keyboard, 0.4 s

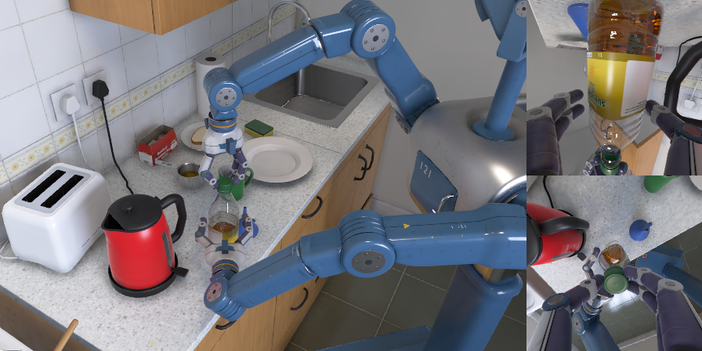R -66 674 860, 0 100 0, 85 0 53, 26, tips 0 -21 145, 12 20 146, -12 24 147. L -64 800 852, -8 -1 100, -100 0 -8, 86, tips 0 52 146, 12 -51 147, -12 -50 147. Camera 942, 2 61 79, 100 -4 0

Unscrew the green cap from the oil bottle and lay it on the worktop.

R> x15 L> x13 thumb 0 -6 0 index 0 8 0 middle 0 8 0
